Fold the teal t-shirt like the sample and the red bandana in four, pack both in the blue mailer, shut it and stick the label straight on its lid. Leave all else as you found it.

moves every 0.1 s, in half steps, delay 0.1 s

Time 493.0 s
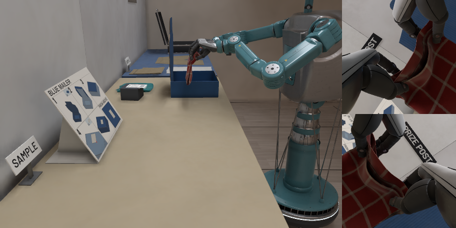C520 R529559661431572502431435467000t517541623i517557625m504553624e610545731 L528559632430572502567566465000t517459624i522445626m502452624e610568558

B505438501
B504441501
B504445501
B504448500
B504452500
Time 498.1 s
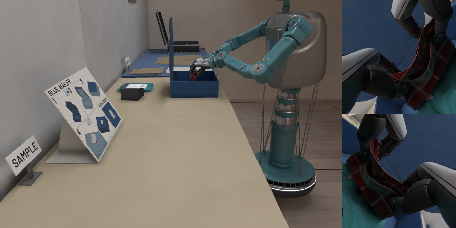C520 R537600725452588502417455469000t517541623i517557625m504553624e612560798 L533600697451587502581546463000t517459624i522445626m502452624e617579627

R510520498499500489500 L508520500499500489500
R506514500 L506514500500500492500
R503506500500500497500
hold
R500500500
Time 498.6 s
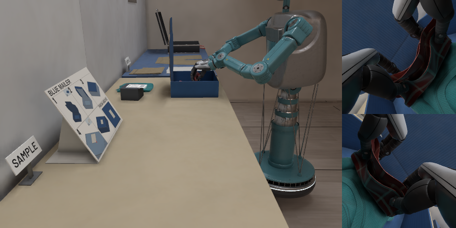C520 R539604725458591502414460469000t517541623i517557625m504553624e612561798 L535604697458591502584539463000t517459624i522445626m502452624e617579627

L500500500
hold
R501502501 L501502501
R503504500500500497500 L503504500
R506508500 L506508500500500497500
R507510498500500497500 L507510498
R510514501500500494500 L508514500500500494500
R510514501500500494500 L508514500500498494500
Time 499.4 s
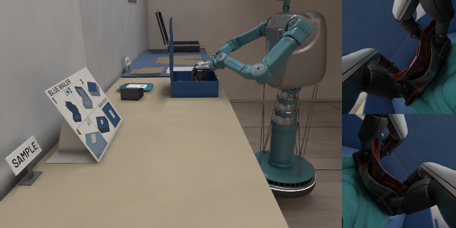C520 R540606725459591501413462469000t517541623i517557625m504553624e613562798 L536606697459591502584538463000t517459624i522445626m502452624e618580627

R510514501500500494500 L510514501500498494500
R511514499500500494500e499498499 L508516500500500494500
R510514498500500494500 L507514501500500494500
R508512500500500494500 L506512500498500496500
R506510500 L504510501500500497500
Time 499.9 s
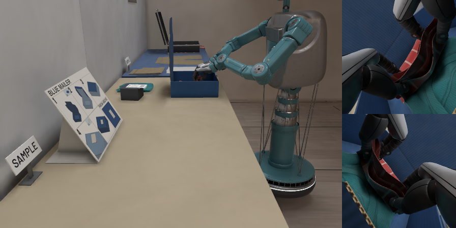C520 R543610725464593501411466469000t517541623i517557625m504553624e613562798 L539610697464593501586534463000t517459624i522445626m502452624e619581627

R504506501 L503506500500500497500
hold
L500500500
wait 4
R499500499
Rt502524489i502482492m501493497 Lt502475488i497520491m503506496
R497500500t500513495i502488496m500497499 L497500500t500486494i498511495m502501498
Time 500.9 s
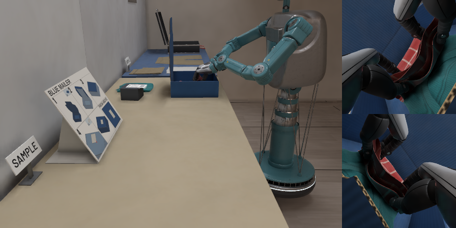C520 R544611725465594501411468469000t517541623i517557625m504553624e613562798 L539611697466594501587532463000t517459624i522445626m502452624e619581627

R497500500t499498500i503498499m500504501 Lt498501499i498501498m501494500
Rt499493501i503502501m500506501 L497500500t497507501i497495500m500490501
R499498499t498492500i503503500m500506500 Lt498508501i499496500m500490501
Rt498493500i503504500m500504500 L499498501t498508501i499495500m501492501
Rt499498500i501502500m500501500 Lt500503500i500498500m500498500
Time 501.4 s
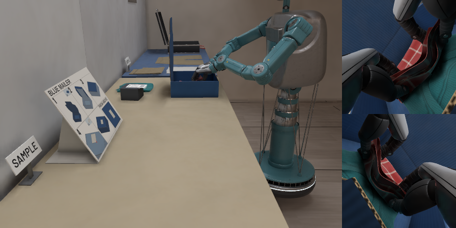C520 R544611725466594501411468469007t516536624i520558625m504558625e613562798 L539611697466594501587532463006t515464624i521442625m504442625e619581628

L500500500t500500499
Rt500499500i499502500m500502500 Lt500501500i500498500m500499500
Li500499500
Rt500496500i500504500m500504500 Lt500504500i500496500m500496500
Rm500503500 L500498500t500503500i500497500
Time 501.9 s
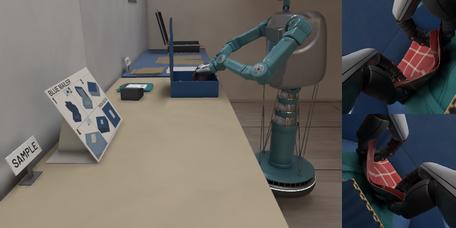C520 R544611725466594501411468469014t515532624i521561625m504561625e613562798 L539611697466594501587532463014t515468624i521439625m504439625e619581628

R500498500
hold
Rt500497500i500502500m500503500 L501500501t500503500i500498500m500498500
R501498499i500502500 L501498501i500498500m500498500
R504496498t500496500i500504500m500504500 L503496503t500504500i500496500m500496500
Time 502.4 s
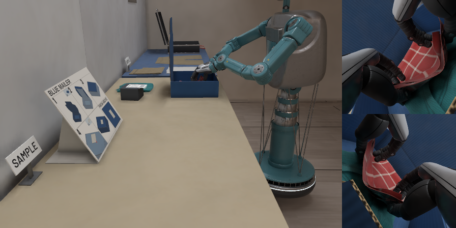C520 R544611725466594501411468469021t515529624i521565625m504565625e613562798 L539611697466594501587532463021t515471624i521435625m504435625e618581628

R504496498m500503500 L504494501
R510492498500500497500t500497500i500503500m500503500 L510492501500500497500t500503500i500497500m500497500
R520486499500500494500i500502500 L518486498500500494500i500498500m500498500e497492489
R525478499501500493500t500497500i500502500m500502500 L524478497500500494500t500503500i500498500m500498500
R525474499501500493500 L525474499501500493500m500498500
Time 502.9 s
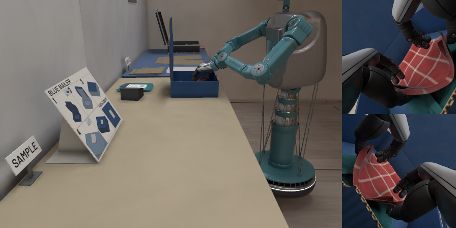C520 R547608725468595501410470469030t515525624i521569625m504569625e613561799 L542608697468595501588530463029t515475624i521431625m504431625e618580627

R520472499501502493500i500502500m500502500 L521472500501502493500i500498500m500498500
R514468499500502494500 L514468499500500494500
R510466501500500494500t500498500i500502500m500502500 L510466501500500494500t501502500i500498500m500498500
R507466501500500494500e489474506 L507464501
R503464500t501497500i500502500m500502500 L504464501498500496500t500503500i500498500m500498500
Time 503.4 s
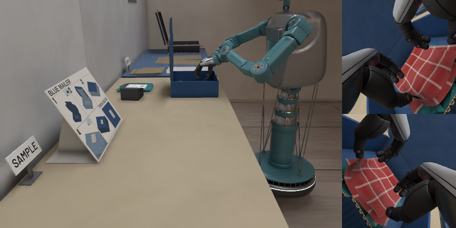C520 R551600724473596501408475469034t515522624i521572625m504572625e612558801 L547600697473596502589526463034t515478624i521428625m504428625e617578625

R503464497 L501464499t500502500
R501464499t500497500i500503500m500503500 L500464500t500503500i500497500m500498500
R500464500i500502500m500502500 L500466500i500498500m500498500
R500466500t500498500i500502500m500502500 L500466500t500502500i500498500m500497500
R500472500 L500470500m500498500
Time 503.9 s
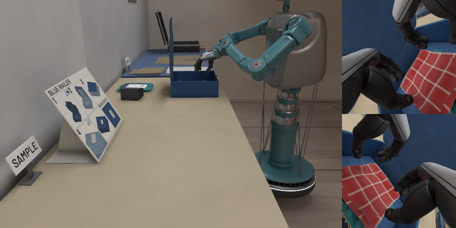C520 R552590724474597501408475470041t515519624i521575625m504575625e610552801 L547591697474597501589524463040t515481624i521425625m504426625e613575626

R500476500t500499500i500501500m500501500 L500476500t500502500i500499500
R500482500i500501500m500501500 L499482501i500499500
R500490500 L499490501t500501500
L500496500
hold
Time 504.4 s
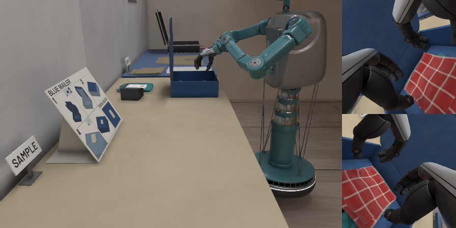C520 R552586724474597501408476470043t515518624i521576625m504576625e609550801 L547586697474597501589524463044t515483624i521424625m504424625e611573627

hold
L500500500
B504500499
B515499498
R497500500 B527498497
B530497497
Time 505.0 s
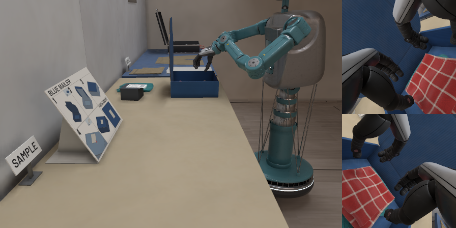C520 R549585725474596502408475470043t515518624i521576625m504576625e607550802 L544585698474596501589525462044t515483624i521424625m504424625e608573627

B522498498
hold
hold
hold
hold
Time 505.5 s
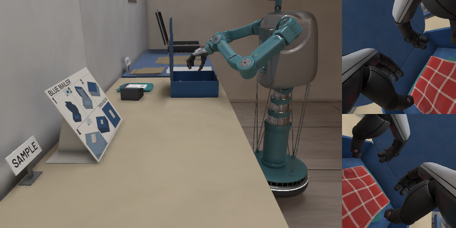C520 R541585727474597502408475470043t515518624i521576625m504576625e598550803 L536585699474597501589524462044t515483624i521424625m504424625e599573629

hold
hold
hold
hold
R500490500499502501500 L500492494501498499500
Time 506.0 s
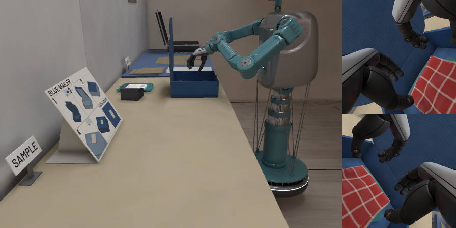C520 R541586727474597502408476470043t515518624i521576625m504576625e598550803 L536586700474597501589524462044t515483624i521424625m504424625e599573628

R500478500500502503500 L499484489503498500500
R500462500499504504500 L498474482506496500500
R500450497499504507500 L497466476507494498500
R498440496498506509500 L497458470510492498500
R497434497496508510500 L497452465513490498500
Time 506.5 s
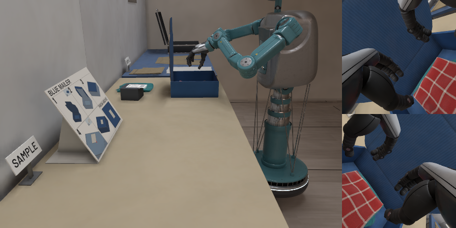C520 R541577726470595501408471473043t515518624i521576625m504576625e597548803 L535579695475597505591525466044t515483624i521424625m504424625e599571626

R494430497496508510500e487468494 L497452465511490497500
R494432497499508510500 L496452466511490497500t500499500
R493432499499508510500 L494454465511490497500i500501500m500501500
R493432496496508510500 L495456463511490497500
R490430496498506509500 L494458465511488494500
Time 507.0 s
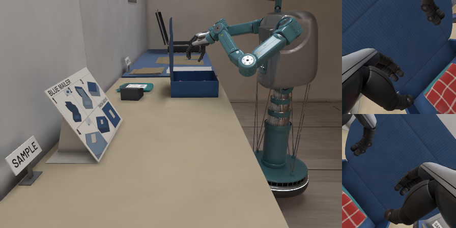C520 R539558726461592502409462481043t515518624i521576625m504576625e594540801 L534567686477596513594526477043t515482624i521424625m504424625e598568622

R489430498497506506500 L491458465512486490500
R486430498497506506500e489460485 L486458465514484488500
R484430497497506506500e489458485 L484460464515482487500
R481428497497506506500 L483462465515482487500
R480430495497506506500 L481462467514484488500
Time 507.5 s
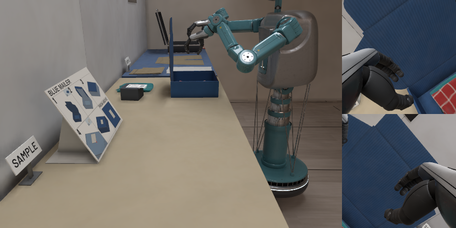C520 R535540725456590501411457487043t515518624i521576625m504576625e591531797 L532556677484596522598518494042t515482624i521425625m504425625e596563620

R476430497497506506500 L477462466512484487500
R474432496497506506500 L477464463512482487500
R473436497497506506500 L477464463514482488500
R470440497497506506500 L476464464514482488500
R466444496496506504500e496464478 L476464464515484489500
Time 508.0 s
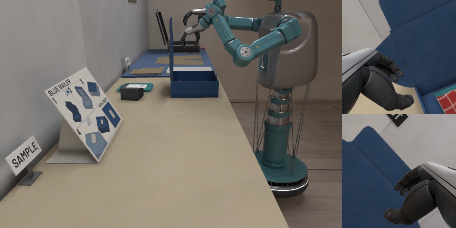C520 R528522724452588502412452493043t515518624i521576625m504576625e589522791 L526546668491594532599506511042t515482624i521425625m504425625e592556621

R462448495494508503500 L474462463517486494500
R454450494496508502500 L471462460518486498500
R445452496496506499500 L467462459519486503500
R439464499496506496500 L467466462519486506500
R436478499497506494500 L469470466519488506500
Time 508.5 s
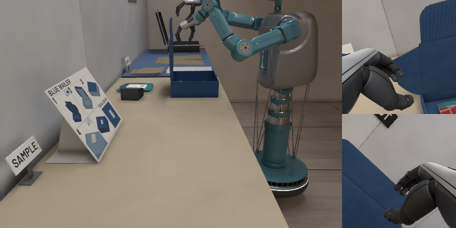C520 R516508723453588501412452501043t515518624i521576625m504576625e587513782 L518536659489588546597500524042t515482624i521425625m504425625e589550620

R438490500498504493500 L472476472514490505500
R445498501498502493500 L478484477510492504500
R458504502500500494500 L484490485506496503500
R469504501501500496500 L488492492504498501500
R483502501
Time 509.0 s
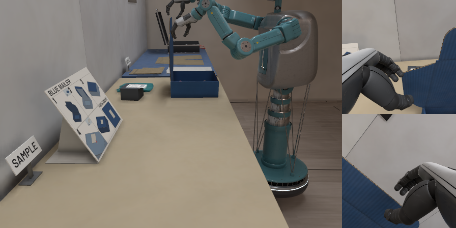C520 R502507723459591502409459503043t515518624i521576625m504576625e587509771 L512531653483582554595500530042t515482624i521425625m504425625e589547619

hold
hold
hold
hold
R497504500500500497500t500501500i500499500
R497508500498500496500t500502500i500498500m500497500
